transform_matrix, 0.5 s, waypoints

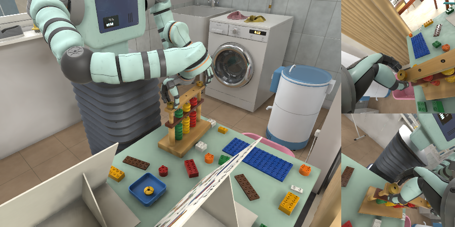R 417 -76 931, 0 0 -100, -97 24 1, 37, tips 13 15 104, 20 64 105, 5 64 105. L 395 112 931, 0 -2 -100, -89 -46 1, 38, tips 12 -14 105, 20 -64 105, 5 -64 105. Base. Camera 864 -548 1320, -58 60 -55, 74 68 -3
right matrix: -0.239 -0.971 -0.005 0.417 -0.971 0.239 0.001 -0.076 0.000 0.005 -1.000 0.931; gripper: 0.037; thumb: 0.013 0.015 0.104; index: 0.020 0.064 0.105; middle: 0.005 0.064 0.105
left matrix: 0.459 -0.889 -0.001 0.395 -0.889 -0.458 -0.017 0.112 0.015 0.009 -1.000 0.931; gripper: 0.038; thumb: 0.012 -0.014 0.105; index: 0.020 -0.064 0.105; middle: 0.005 -0.064 0.105
base: 0.000 0.000 0.000

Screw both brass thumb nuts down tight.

right matrix: -0.210 -0.978 -0.002 0.418 -0.978 0.210 -0.001 -0.075 0.001 0.002 -1.000 0.931; gripper: 0.038; index: 0.020 0.065 0.105
left matrix: 0.487 -0.873 0.004 0.395 -0.873 -0.487 0.001 0.112 0.001 -0.004 -1.000 0.931; index: 0.020 -0.065 0.106; middle: 0.005 -0.065 0.106
